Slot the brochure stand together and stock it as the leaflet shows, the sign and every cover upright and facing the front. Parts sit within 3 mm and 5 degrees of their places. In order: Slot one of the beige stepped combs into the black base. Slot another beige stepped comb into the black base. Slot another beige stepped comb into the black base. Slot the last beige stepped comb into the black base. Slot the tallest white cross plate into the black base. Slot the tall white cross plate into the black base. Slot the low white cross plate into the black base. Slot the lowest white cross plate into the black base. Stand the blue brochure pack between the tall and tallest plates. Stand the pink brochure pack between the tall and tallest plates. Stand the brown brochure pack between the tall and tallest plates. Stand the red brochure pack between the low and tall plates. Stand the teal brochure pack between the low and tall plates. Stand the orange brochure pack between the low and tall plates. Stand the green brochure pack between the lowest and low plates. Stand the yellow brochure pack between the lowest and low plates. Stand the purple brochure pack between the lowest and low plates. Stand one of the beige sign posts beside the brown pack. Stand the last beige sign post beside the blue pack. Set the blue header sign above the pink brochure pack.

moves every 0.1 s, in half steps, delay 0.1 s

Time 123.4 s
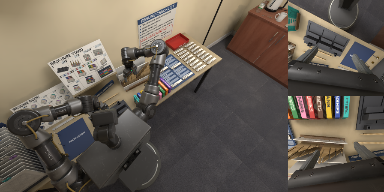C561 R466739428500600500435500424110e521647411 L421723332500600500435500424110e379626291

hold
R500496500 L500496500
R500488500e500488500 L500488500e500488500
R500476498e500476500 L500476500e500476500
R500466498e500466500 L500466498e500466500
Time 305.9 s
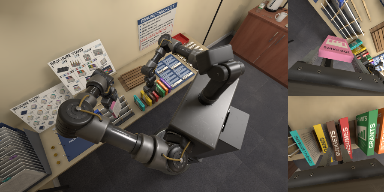C561 R507767403500600500580500561029e537664445 L447696341509600499518500598094e443601284

L478500506500408500500e486518481
L476500504500408500500e487520485
L476500504500408500500e489518487
L476500504500408500500e489518487
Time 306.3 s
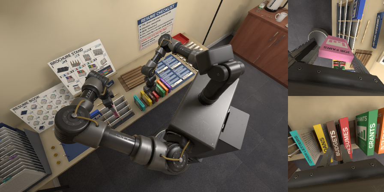C561 R507767403500600500580500561029e537663445 L442696342507600505449500586094e440606280

L476500506500406500500e491516493
L476498506500408500500e494514497
L476500504500408500500e494514499
L476500504500408500500e494514500
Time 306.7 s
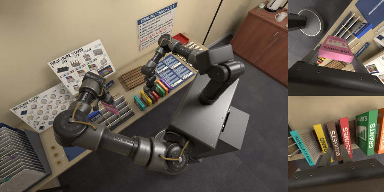C561 R507767403500600500580500561029e537664445 L437696343503600508406500533094e438610278

L476500502500408500500e496512504
L476502502500410500500e501502510
L479506508500424500500e505494518
L479510514500442502500e504504522
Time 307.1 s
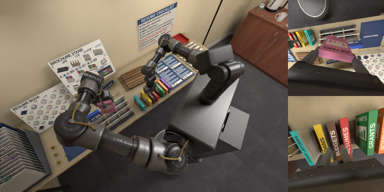C561 R507767403500600500580500561029e537663445 L431697344497600508406500465094e437612279

L476526524500466502500e503518532
L471542535500484500500
L466554545
L462560549
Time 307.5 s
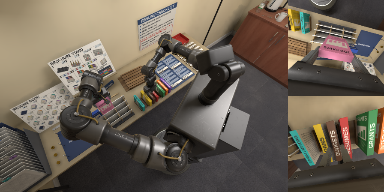C561 R507767403500600500580500561029e537664445 L426703349494600507421499439095e438615286

L468554545
L475544536
L484528525
L493512511
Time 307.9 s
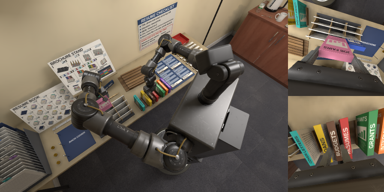C561 R507767403500600500580500561029e537664445 L418715359495600506421500439095e440625298

L498502502
hold
L500498500
L500498500500498500500
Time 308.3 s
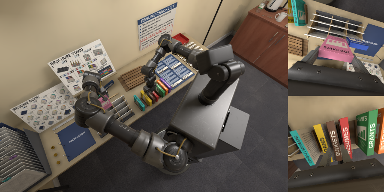C561 R507767403500600500580500561029e537664445 L417717360494600507421499439095e440627300

hold
hold
hold
hold
hold
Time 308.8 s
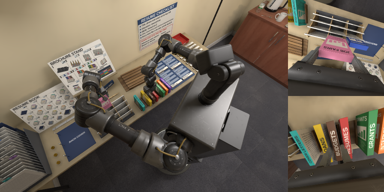C561 R507767403500600500580500561029e537664445 L417717360494600506421499438095e440627301

hold
R500512500 L502504500
R500524500 L502512498
R500538500 L500524498
R500548500 L498536498
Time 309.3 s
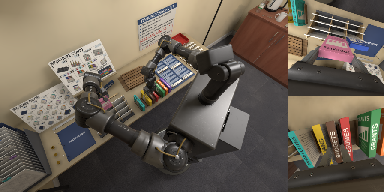C561 R507770403500600500580500561029e537665445 L417719360494600506421499438095e440628301

R500540500 L500548500
R502526500e495512492 L502558500
R502512500e496504494 L502562500
L502560500
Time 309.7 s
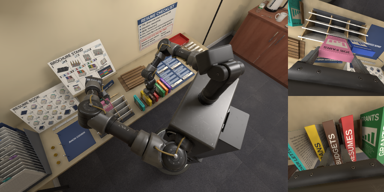C561 R507778403500600500580500561029e537671443 L417731360494600506421499438095e439635302

L502554498
L502546500
R500500500 L502530500
L500514500
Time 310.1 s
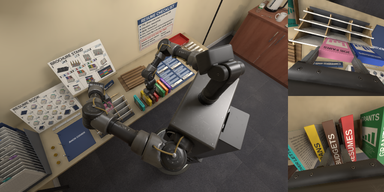C561 R507778403500600500580500561029e537671443 L417742360494600506421499438095e440644303

hold
hold
R500500500502500500470
R500500500
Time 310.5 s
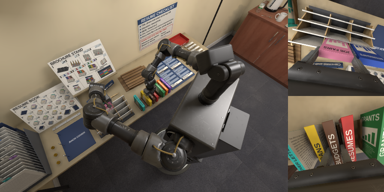C561 R507778403500600500580500561029e537671443 L417743360494600507421499438095e440646304

hold
hold
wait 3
L500500500500500500510
L500500500500500500503
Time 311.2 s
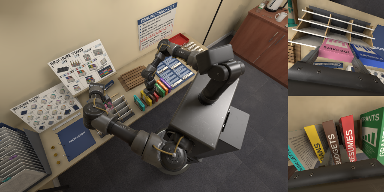C561 R507778403500600500580500561023e536671442 L417743360494600506421499438095e440646304

R500496500 L500498500
R500488500 L500488500
R500474498 L502472500
R502442498 L502444500
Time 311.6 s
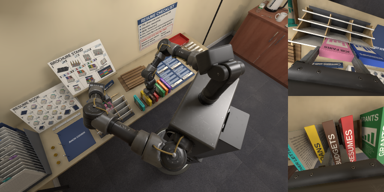C561 R507777404500600500580500561023e536670442 L417742360494600506421499438098e440645304

R500410500 L504420504502502500500
R500394500 L515418517508504497500e497440482
R498392500502496502500 L529426534514506497513
R486412505509486507500 L545434558524512494500
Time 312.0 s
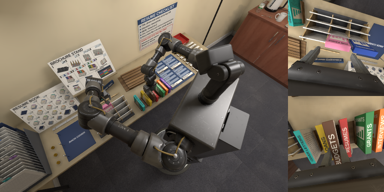C561 R507760403500600500580500561023e537659446 L419728362495599509421502439098e439635301

R469434513517476513500e479440490 L559438577531516491500
R449446518526460524500e472448480 L565436587533518489500e497492492
R434446522533446533500 L570432593535518487500e500492494
R426444522534440541500 L574432592537518485500e500498498
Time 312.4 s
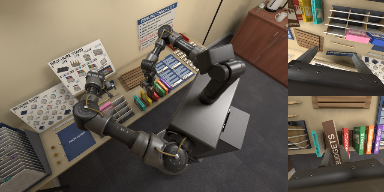C561 R500744406487599511567500574023e534646445 L430713378502595530415517450110e438630298

R423440518530438548500 L572430588535518485500e500502502
R431448514522444546500 L558446569527514488500e500508504
R443454511513454541500 L540462553521510490500e503506508
R447458510509458539500 L532470542517508491500e503506508
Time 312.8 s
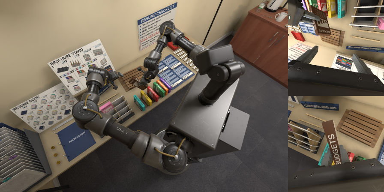C561 R484733409450585518528497596023e539643449 L445700395516585551413536467110e439630299

R447456508505458540500e619550556 L520480526512506495500e500508504
R449454508503458540500e614550545 L511490511506502498500
R450452506501458542500e597554528 L508492505504502498500
R452452506497458542500e576544518
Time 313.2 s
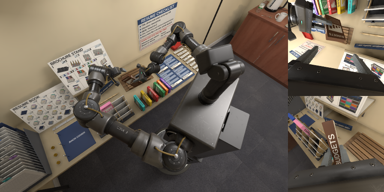C561 R473724411426567501498496600023e561652459 L449695402522579557413542474110e439631300

R456454506495460539500
R468466507496472528500
R484480503497486516500
R494490500499494508500
